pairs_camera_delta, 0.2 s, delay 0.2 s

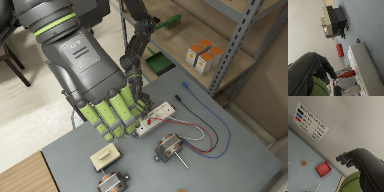R -58 11 346, 2 54 84, 69 61 -40, 96, tips 15 -12 123, 21 106 124, 4 106 125, -13 107 122, -28 104 102. L 23 68 753, 73 68 10, 55 -66 51, 7, tips 18 -31 107, 18 -63 108, 6 -44 73, -10 -40 65, -21 -39 56. Base. Camera 754, -2 -54 -84

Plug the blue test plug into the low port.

R: position x=+2 y=+0 z=+0 rotation rx=+0.0 ry=-0.1 rz=+0.0 | L: position x=+30 y=-33 z=+17 rotation rx=+13.0 ry=-5.5 rz=+11.1 grip=+1 thumb thumb_x=+0 thumb_y=+0 thumb_z=+0 index index_x=+0 index_y=+0 index_z=+0 middle middle_x=-1 middle_y=+0 middle_z=+1 ring ring_x=+0 ring_y=+0 ring_z=+1 little little_x=+0 little_y=+0 little_z=+3 | base forward=+0 left=+0 turn_left=+0.0
